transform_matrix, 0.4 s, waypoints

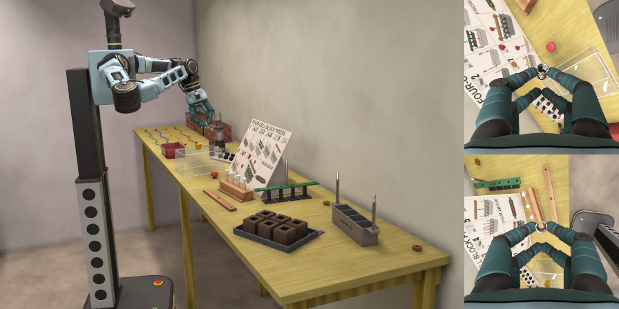R 420 -287 320, 26 -6 -96, -96 -11 -26, 11, tips 19 -14 131, 19 14 131, -19 6 128, -19 -6 128. L 425 36 262, 31 -18 -93, -88 32 -36, 13, tips 18 15 131, 19 -13 130, -19 -8 129, -19 8 129. Base. Camera 378 -2059 622, 8 97 -24, 100 -9 -4
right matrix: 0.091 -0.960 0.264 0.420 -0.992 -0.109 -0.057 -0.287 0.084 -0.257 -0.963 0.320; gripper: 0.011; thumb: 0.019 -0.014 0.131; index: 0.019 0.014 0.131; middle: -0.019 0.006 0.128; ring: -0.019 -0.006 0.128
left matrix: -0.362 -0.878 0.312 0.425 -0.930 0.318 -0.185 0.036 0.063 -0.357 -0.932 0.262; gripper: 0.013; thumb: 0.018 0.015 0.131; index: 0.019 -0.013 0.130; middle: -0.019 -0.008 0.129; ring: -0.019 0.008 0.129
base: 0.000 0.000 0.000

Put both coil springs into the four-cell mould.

right matrix: 0.090 -0.961 0.262 0.422 -0.993 -0.107 -0.053 -0.293 0.079 -0.255 -0.964 0.318; gripper: 0.000; thumb: 0.019 -0.001 0.126; index: 0.019 -0.007 0.122; middle: -0.019 -0.005 0.122; ring: -0.019 0.005 0.122
left matrix: -0.362 -0.879 0.309 0.427 -0.930 0.320 -0.180 0.031 0.059 -0.353 -0.934 0.261; gripper: 0.000; thumb: 0.018 0.011 0.130; index: 0.019 -0.006 0.128
base: 0.032 -0.049 -0.001
